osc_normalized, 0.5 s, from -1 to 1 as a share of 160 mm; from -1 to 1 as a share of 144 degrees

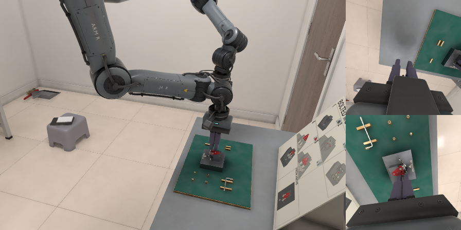R 370 -8 71, 0 0 -100, -99 12 0, 6. L 361 202 122, 0 0 -100, 0 -100 0, 20. Base. Camera 380 -804 629, -18 85 -49, 97 22 3

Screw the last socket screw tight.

[0.009, -0.003, 0.000, 0.000, 0.000, -0.058, 0.56, 0.000, 0.000, 0.000, 0.000, 0.000, 0.000, 0.58, 0.000, 0.000, 0.000]
